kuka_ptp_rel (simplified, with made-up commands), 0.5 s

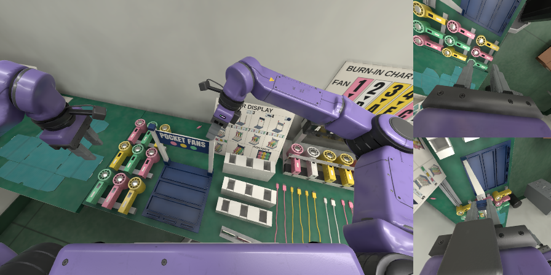R joints 89 35 100 103 76 100 -33, 445 -19 338, -14 36 -92, -93 28 25, 22. L joints 127 87 74 130 57 132 -94, 360 329 374, 0 0 -100, -100 0 0, 40. Torso joints 835. Base. Head 0 54. Camera 123 0 761, 58 0 -81, 0 -100 0

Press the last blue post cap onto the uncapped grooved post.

R: PTP_REL {A1 -1.97, A2 0.33, A3 0.82, A4 1.13, A5 -1.89, A6 -0.33, A7 0.51}
R: GRIP(11.6)
L: PTP_REL {A1 -0.11, A2 0.09, A3 -0.07, A4 0.12, A5 0.00, A6 -0.22, A7 0.14}
SET_torso({t1 1.2})
